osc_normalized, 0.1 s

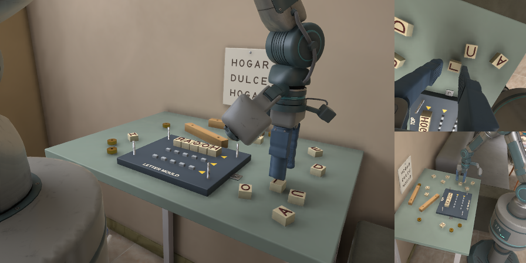R 124 -503 48, 0 0 -100, -68 74 0, 37. Base. Camera -348 -220 311, 92 -22 -32, -22 -97 2

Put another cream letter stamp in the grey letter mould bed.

[0.002, 0.009, -0.025, 0.000, 0.000, 0.000, 0.17, 0.000, 0.000, 0.000]
